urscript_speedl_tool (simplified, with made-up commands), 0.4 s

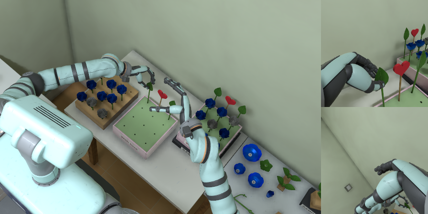R 99 947 561, -90 10 42, 41 -12 90, 81, tips 13 -10 103, 18 89 104, 3 90 105. L 96 1328 835, 53 77 -35, -68 13 -72, 17, tips 13 -24 105, 17 -54 105, 3 -54 105. Base. Camera 1537, 9 87 48, 99 -10 0

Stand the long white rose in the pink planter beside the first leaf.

right: speedl(in_tool([0.000, 0.000, 0.000, 0.00, 0.00, 0.00]), a=5)
right: rq_move(0)
right: set_thumb([0.000, 0.000, 0.000])
right: set_index([0.000, 0.000, 0.000])
right: set_middle([0.000, 0.000, 0.000])
left: speedl(in_tool([-0.058, 0.039, -0.124, 0.19, 0.00, -0.31]), a=5)
left: rq_move(83)
left: set_thumb([0.000, 0.036, 0.000])
left: set_index([-0.001, -0.037, 0.000])
left: set_middle([0.000, -0.037, 0.000])
set_base([0.000, 0.000, 0.000])
